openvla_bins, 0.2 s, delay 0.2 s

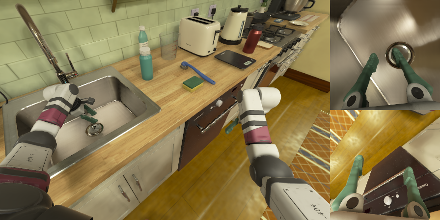R 338 103 625, 0 69 72, -97 -19 18, 100. L -375 35 735, 27 48 83, 38 75 -55, 36. Camera 1357, 0 -69 -72

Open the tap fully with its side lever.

128 128 128 128 128 128 255 130 118 130 130 114 154 92
